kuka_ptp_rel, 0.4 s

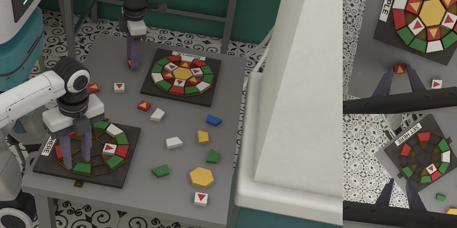R joints 80 73 -78 126 -91 93 -82, 355 -305 949, 0 0 -100, 71 71 0, 37. L joints 96 52 -113 122 84 -73 -83, 372 214 871, 0 0 -100, 45 -89 0, 41. Torso joints 382. Base. Camera 655 -1116 1896, -8 73 -68, 98 18 8

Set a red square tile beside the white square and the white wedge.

L: PTP_REL {A1 -0.21, A2 -0.11, A3 -0.08, A4 -0.12, A5 -0.20, A6 0.12, A7 -0.05}
L: GRIP(24.1)
